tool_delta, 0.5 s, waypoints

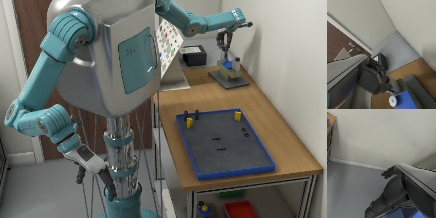R -195 795 892, 0 100 0, 86 0 -51, 96, tips 15 -12 123, 21 106 124, 4 106 125. L 309 879 2064, 0 100 0, 47 0 -88, 26, tips 16 -26 124, 24 -67 125, 6 -67 125. Base. Camera 1888, 0 52 85, 100 1 0

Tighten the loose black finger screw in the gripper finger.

R500500500 L500500501500501540476t501480495i499511498m500510497
